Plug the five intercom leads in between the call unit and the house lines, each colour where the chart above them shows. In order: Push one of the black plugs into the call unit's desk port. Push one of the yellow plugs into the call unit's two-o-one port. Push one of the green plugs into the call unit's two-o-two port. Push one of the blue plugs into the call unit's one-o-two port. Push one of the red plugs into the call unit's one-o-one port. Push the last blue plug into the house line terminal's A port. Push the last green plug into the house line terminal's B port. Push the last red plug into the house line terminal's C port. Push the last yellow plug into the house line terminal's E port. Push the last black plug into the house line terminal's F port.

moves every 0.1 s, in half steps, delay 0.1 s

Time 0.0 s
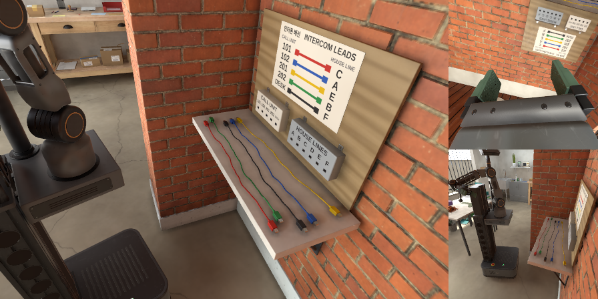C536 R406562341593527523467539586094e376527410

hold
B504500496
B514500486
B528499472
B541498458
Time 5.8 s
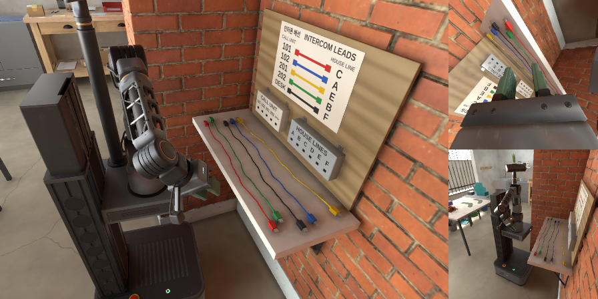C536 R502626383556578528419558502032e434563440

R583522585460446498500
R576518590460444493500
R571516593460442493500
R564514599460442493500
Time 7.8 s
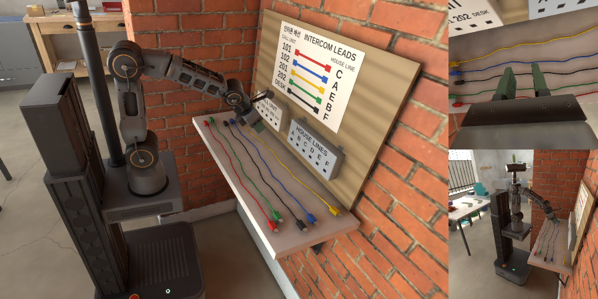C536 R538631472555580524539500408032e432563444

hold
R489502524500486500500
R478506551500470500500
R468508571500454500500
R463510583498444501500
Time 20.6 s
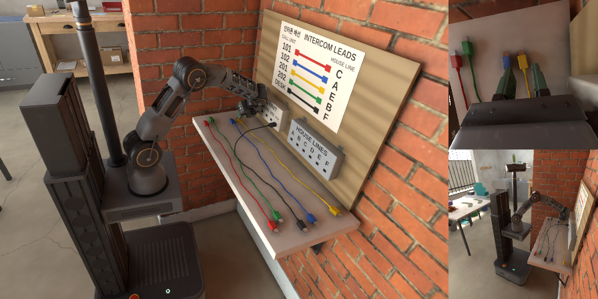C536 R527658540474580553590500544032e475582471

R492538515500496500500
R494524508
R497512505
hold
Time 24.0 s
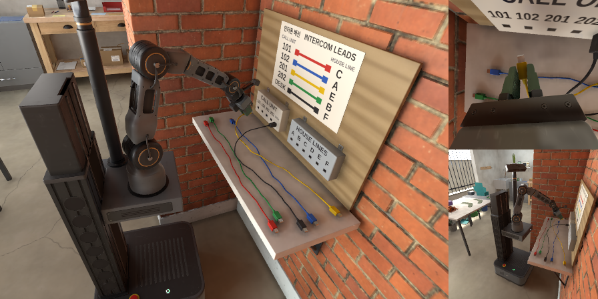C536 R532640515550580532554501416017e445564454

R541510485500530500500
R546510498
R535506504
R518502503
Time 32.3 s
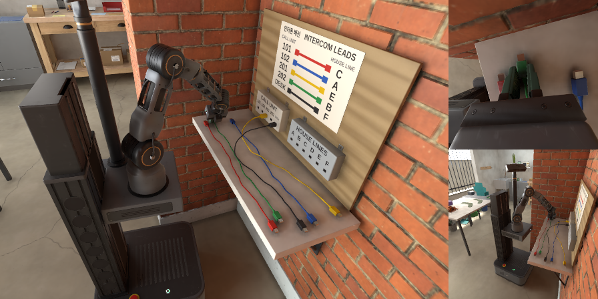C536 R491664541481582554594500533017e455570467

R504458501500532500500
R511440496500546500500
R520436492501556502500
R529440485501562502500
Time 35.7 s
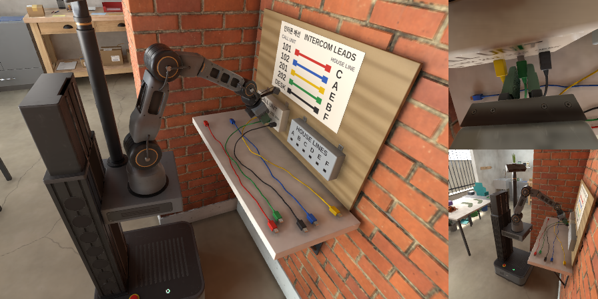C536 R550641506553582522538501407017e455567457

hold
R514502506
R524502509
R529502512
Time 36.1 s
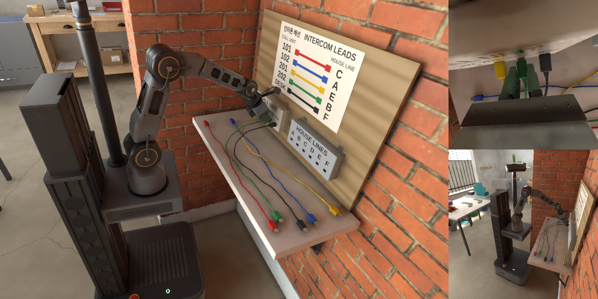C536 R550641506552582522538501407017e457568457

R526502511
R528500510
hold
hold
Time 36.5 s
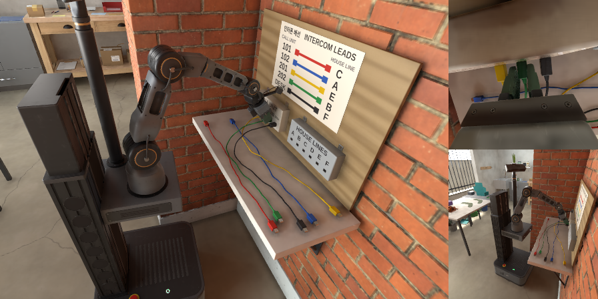C536 R551641506551584521538500407017e458568458

R516500505
R507500502
R500500500
R497500499
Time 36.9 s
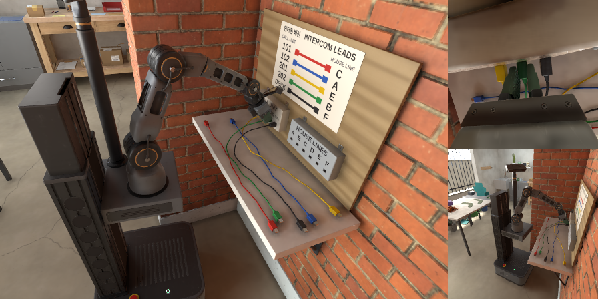C536 R551641506552583522538501407017e457568457

hold
hold
R499500498500500500515
hold
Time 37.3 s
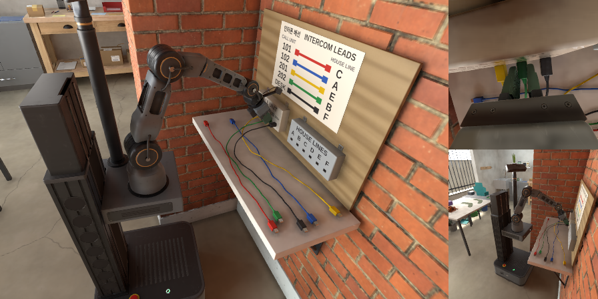C536 R551641506553582522538501407017e457568457

hold
hold
hold
hold
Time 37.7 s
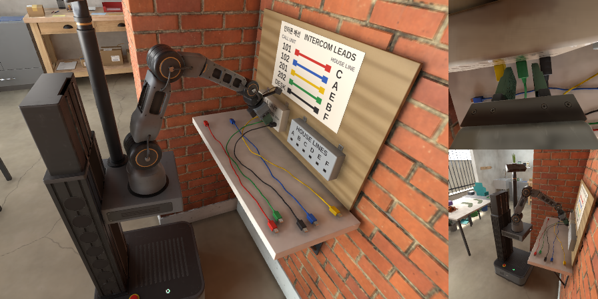C536 R551641506553582522538501407032e456568457

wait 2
R481476493
R464456486
R466458485
R483478493
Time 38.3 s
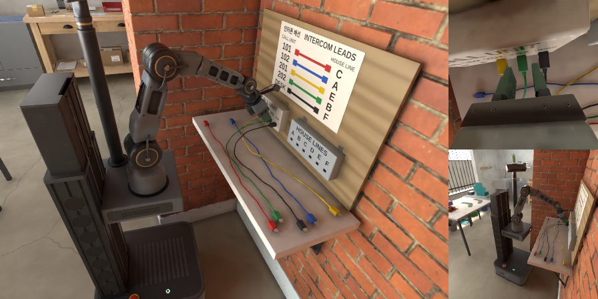C536 R546635504553582522538501407032e450565454

R496492499
hold
hold
hold
R484502515502484499518
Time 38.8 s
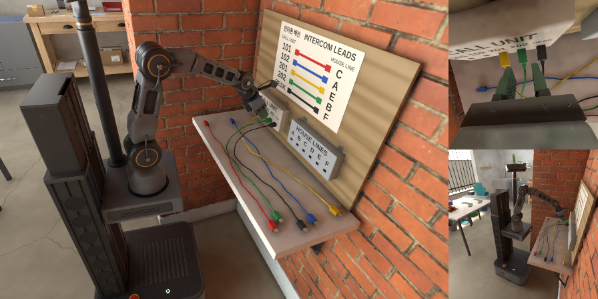C536 R545634504553582522538501407032e449565453

R464504532501466497500
R447506546501450497500
R437508555503440497500
R434510558504436499500
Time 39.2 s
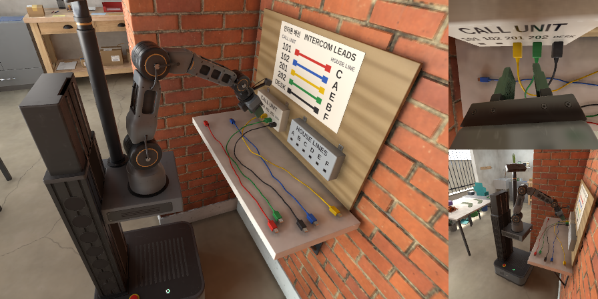C536 R537635511546581537562501421044e445564452

R436512556504434499500
R442516549504432499500
R449524545503432497500
R451542545503440497500
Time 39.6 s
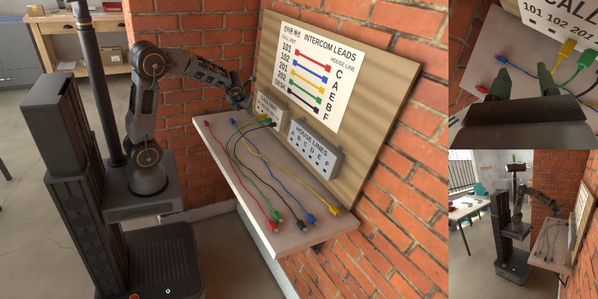C536 R523638522524579556591501459050e447565453

R452558546504448499500
R465560536502458499500
R479552521502468499500
R490534509502480499500
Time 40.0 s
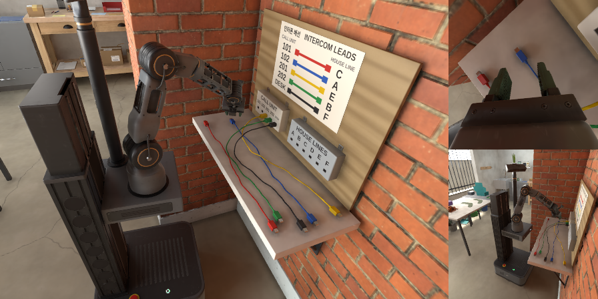C536 R515649531504578563600500493050e454567459

R497518503500490500500
hold
R500502500
R500500500
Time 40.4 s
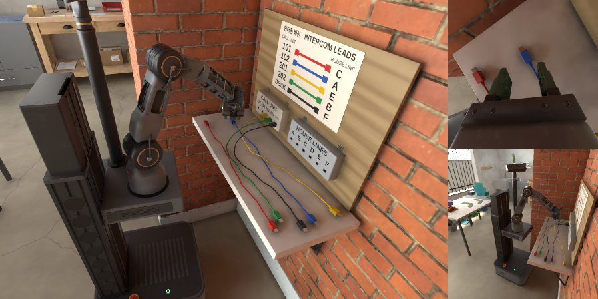C536 R514653532500578563600500500050e456568460

hold
hold
R504514511500504500487
R506530525500508500500
R506538532500508500500
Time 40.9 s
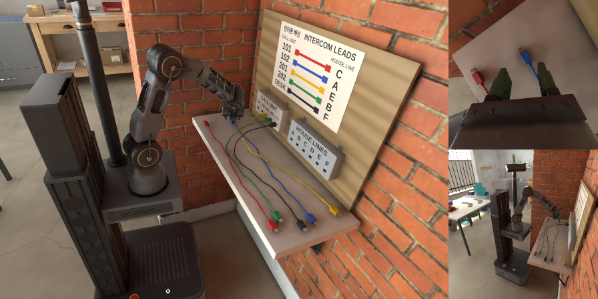C536 R515655533501578563600500498050e458569462

R504534528
R502528520500502500500
R501524516
R502514512
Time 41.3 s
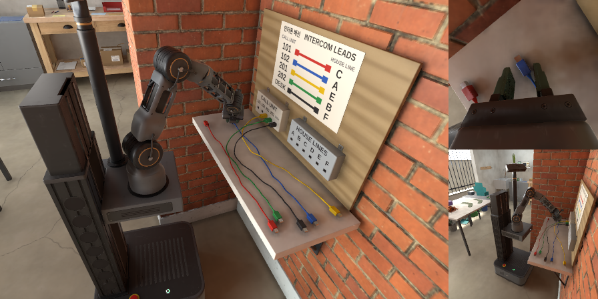C536 R515662539503578563600500495037e461572466

R502508506
R501502502
R498502501
hold
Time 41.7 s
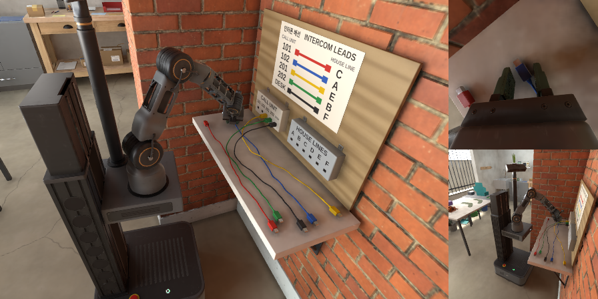C536 R516663540503578563600500495037e462572467

hold
hold
R500500500500500500463
R500502500
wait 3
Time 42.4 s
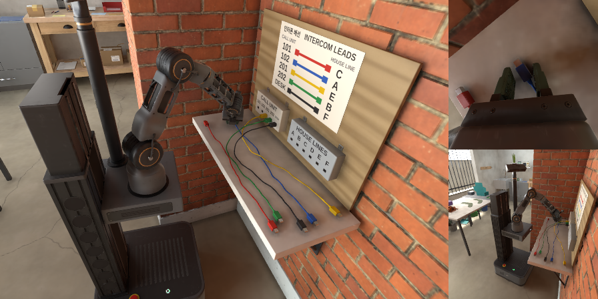C536 R515664540503578563600500495026e462572467

hold
hold
hold
R502470499500508500500
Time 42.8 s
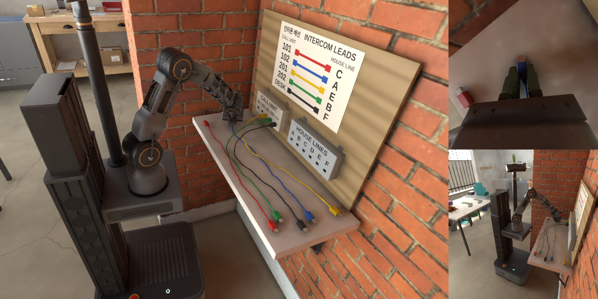C536 R515664540503578563600500495017e462572467

R504440499500520500500
R510420491502532499500
R516420483500540500500
R519434475500550500500
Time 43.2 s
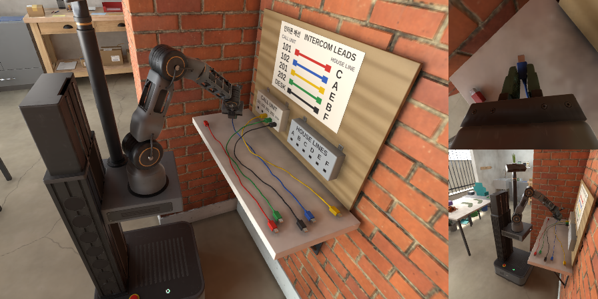C536 R517651539514577562598500478017e453568461

R521454473500558500500
R522470470500558500500
R524478469500554500500
R525482467502552499500
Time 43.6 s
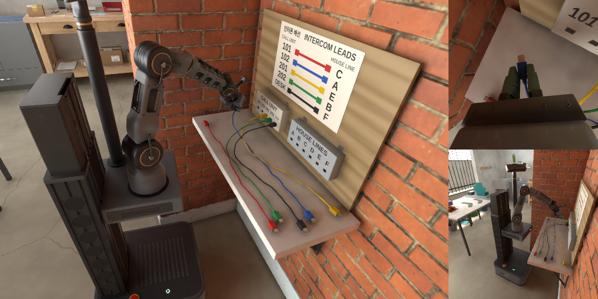C536 R521642533537578551581500442017e446565456

R528486462502554499500
R531488457500554500500
R536498460500552500500
R542506466500546500500
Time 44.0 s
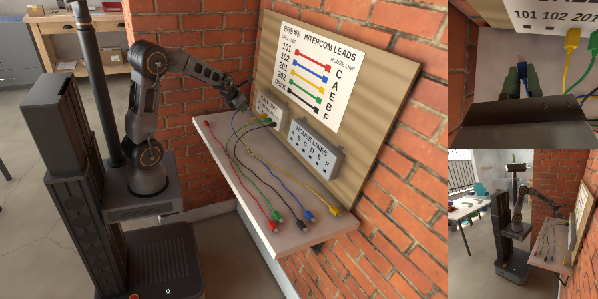C536 R527639525553577534554500416017e445565456

R545512484500530500500
R546510498
R533506504
R518502505
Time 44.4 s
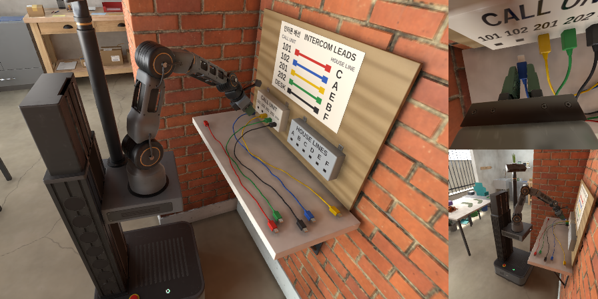C536 R537641522558578524538500407017e450566460

hold
hold
hold
R503498501
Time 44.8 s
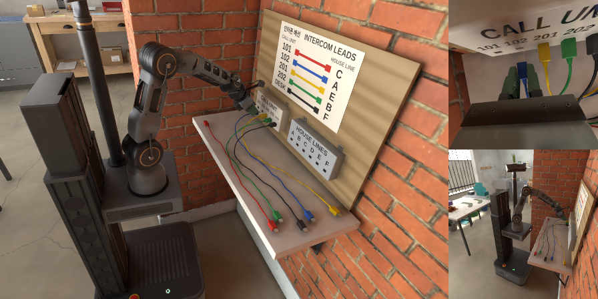C536 R538641522559577524538500407017e451567460

R508496504
R512498505
R514500506
R517500507501500502500
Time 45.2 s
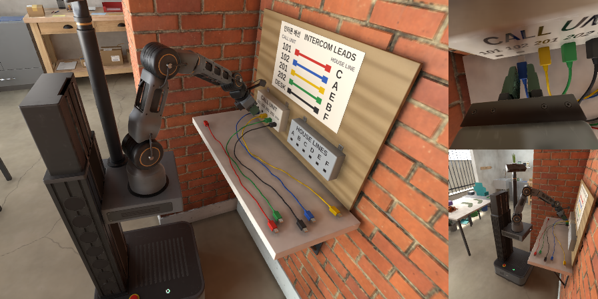C536 R540641523558577524538500407017e453567461

R517498507
R509500503
hold
hold
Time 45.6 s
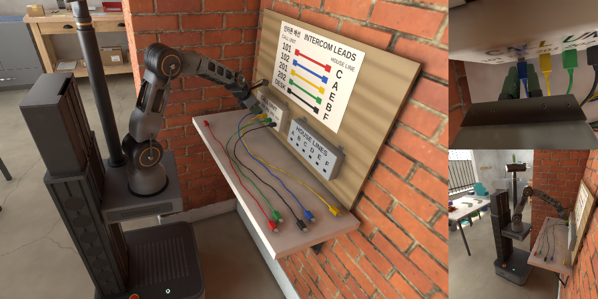C536 R542641524558578524538501407017e454568462

hold
R512500505
R521500508
R526500511
R529500512
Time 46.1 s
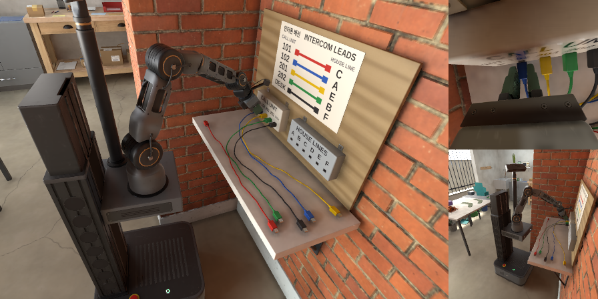C536 R544641525557579524538501407017e456569463

hold
hold
R514500506
R505500503
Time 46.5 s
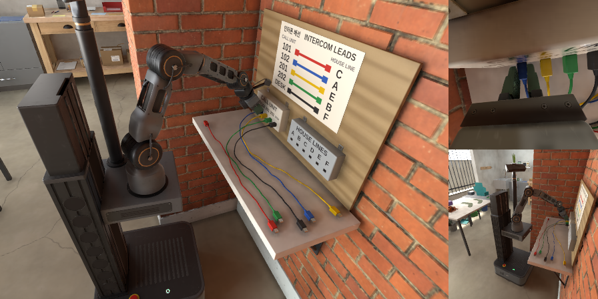C536 R544641525556579523538501407017e456569463

R501500502
R498500501
hold
R499500498
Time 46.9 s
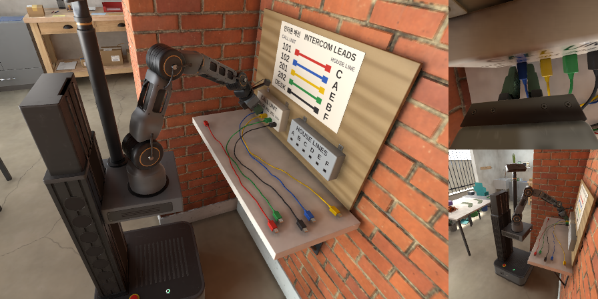C536 R544641525558578524538501407017e455569463

hold
hold
R499500498500500500515
hold
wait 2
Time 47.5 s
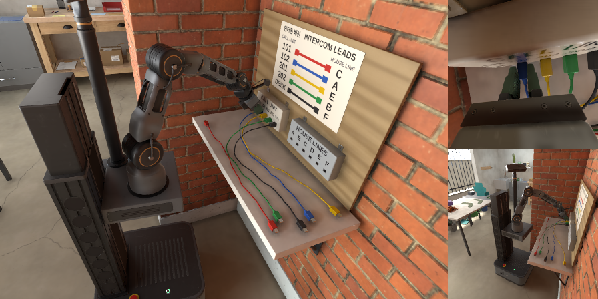C536 R544641525558578524538501407017e455569463

hold
hold
hold
hold
R484476495
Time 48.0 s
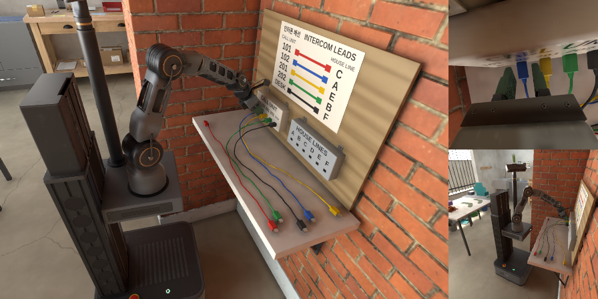C536 R544641525558578524538501407032e455569463

R462456487500498500500
R436456484500492500500
R422472486498484501500
R425486494498466501500
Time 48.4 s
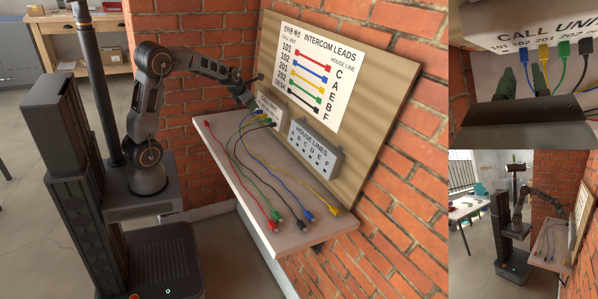C536 R532633522556578528543501410032e445565455

R433498500498448501500
R432508502496438501500
R423510503496436501500
R417510503496434501500
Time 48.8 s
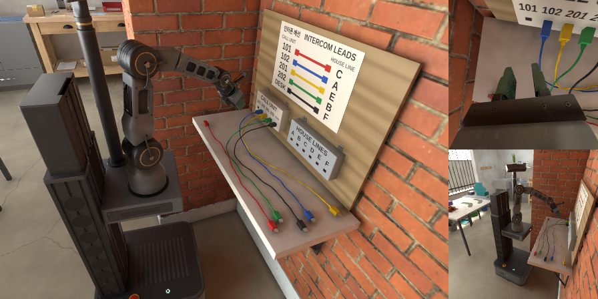C536 R514634522538579548580499440032e437563448

R415512503496434501500
R421516503496434501500
R428518504497434503500
R433526506497436503500
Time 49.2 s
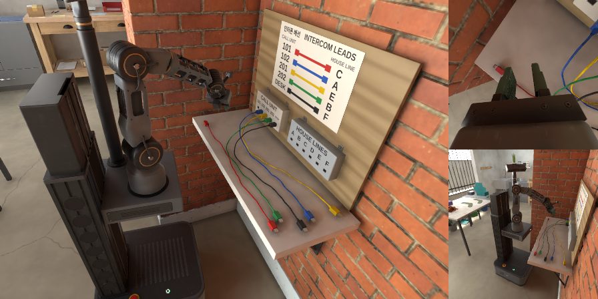C536 R499637522515580557597498478032e433563444

R435536508499436503500
R445548511499440503500
R460556512498448501500
R474554512496458501500
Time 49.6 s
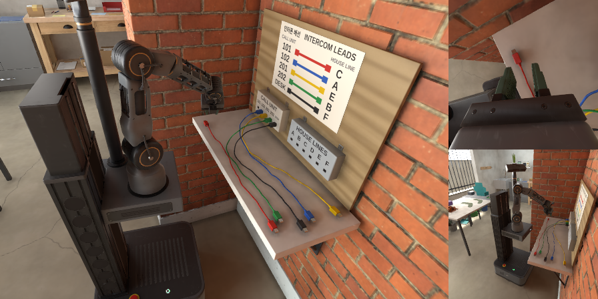C536 R488646525489581557598499520032e438563449

R486544510498468501500
R494528508500480500500
R497514503500490500500
R498504501
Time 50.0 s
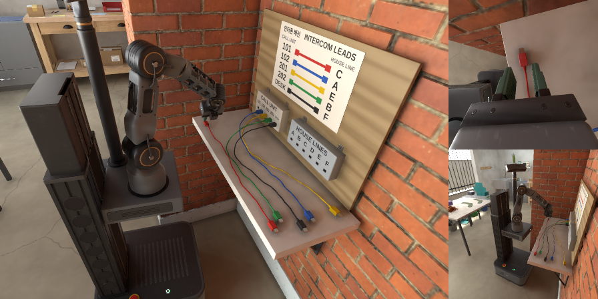C536 R486653526479582554593500536032e443564454

R500502500500498500500
hold
hold
hold
R497522509
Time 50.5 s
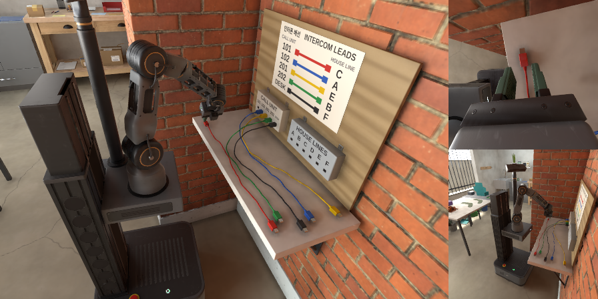C536 R486653526479582554593500537032e444564454

R491544519498502501500
R490548522
R493538517
R497524511
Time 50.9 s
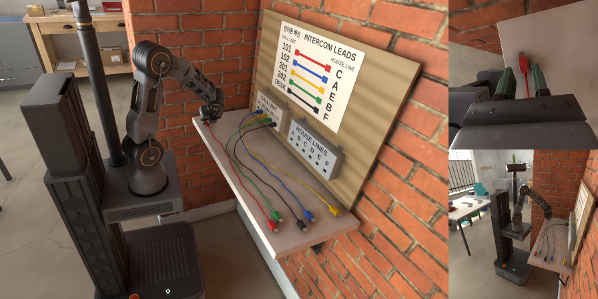C536 R484661530479582553593500537032e448566459

R498512507
hold
hold
hold
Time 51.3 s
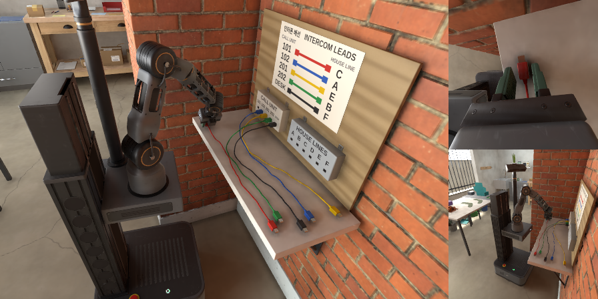C536 R484664531479582553593500536032e449566460

R502502499500500500468
hold
R500502500
hold
hold
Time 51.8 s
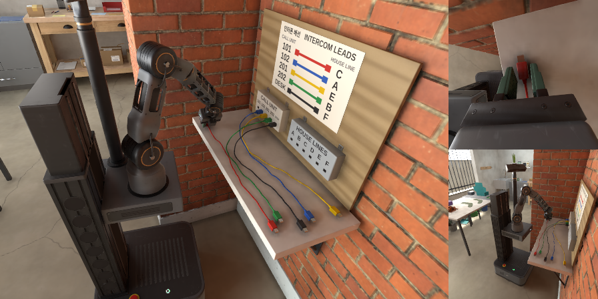C536 R484664531479582553593500536019e449566460

hold
hold
hold
R504468499500512500500
R509436501500528500500
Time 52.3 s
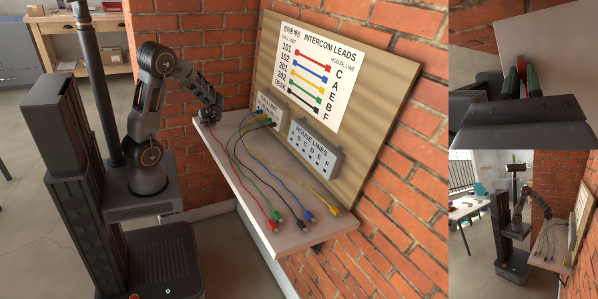C536 R484664531479582553593500536017e448566459

R526420502500542500500
R545426503500552500500
R558442503502562499500
R559460502502568499500
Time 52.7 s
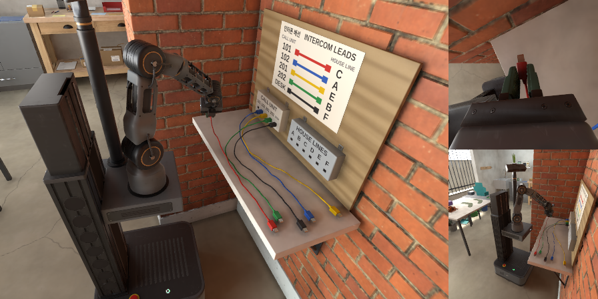C536 R491648532498582557600500503017e440563451

R564472503500570500500
R570478501500570500500
R566482498502566499500
R562486497502564499500
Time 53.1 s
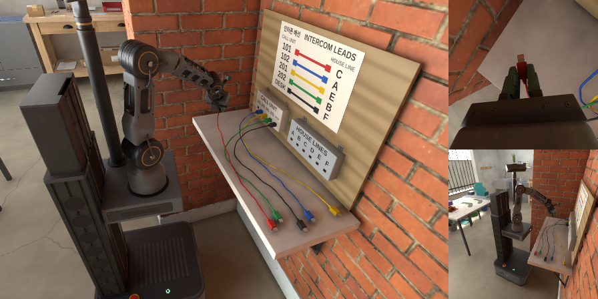C536 R505642532526582551589500454017e440563452

R567490494500564500500
R579492492500568500500
R579500490500566500500
R568506489500558500500
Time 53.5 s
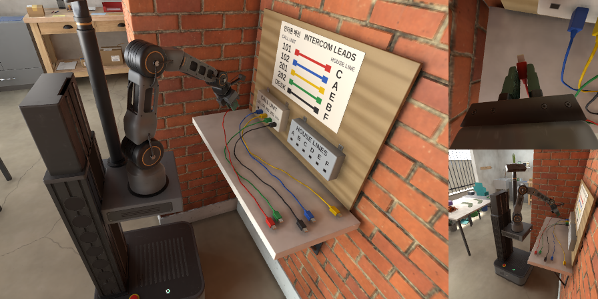C536 R520640531547582534558500419017e445565458

R560508496500540500500
R556508506
R543508510
R523504506
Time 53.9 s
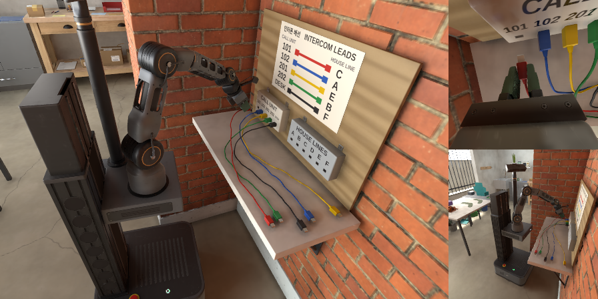C536 R533642531553582522538500407017e452568464

R507500502
hold
hold
R500500500
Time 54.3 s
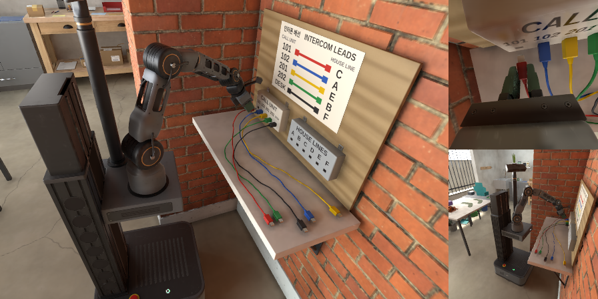C536 R534642532553582522538500408017e453568465

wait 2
R503498503
R508494504
R512496505
R514498506502502499500
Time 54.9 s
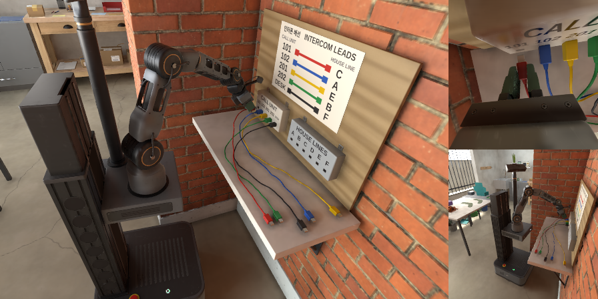C536 R536641533553582522538500408017e454569466

R517500507
R516500505500500500500
hold
R507500502
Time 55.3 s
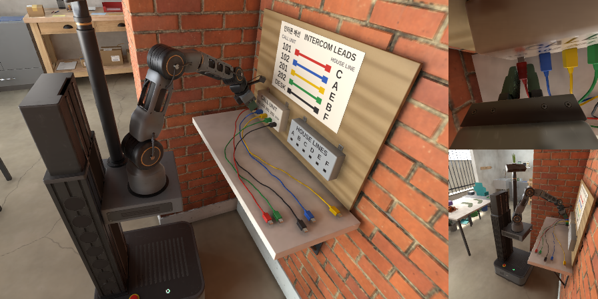C536 R538641534553582522538501407017e456570467

hold
R503500501
hold
R512500505
R519500509
R524500511
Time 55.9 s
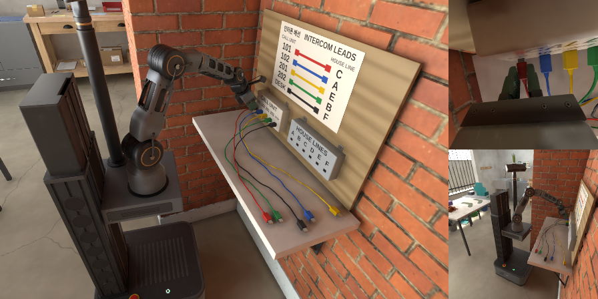C536 R539641534552582522538500407017e457571468

R529500512
hold
R522500510
R522500510
